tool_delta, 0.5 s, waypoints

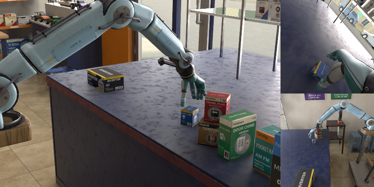R 204 544 1577, 0 100 0, 57 0 82, 96, tips 15 -9 124, 21 102 126, 4 103 125, -12 103 122, -28 102 104. Camera 651, 0 31 95, 100 0 0

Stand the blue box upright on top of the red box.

R502500513500500500496t500503500i500499500m500498500r500498500l500498501
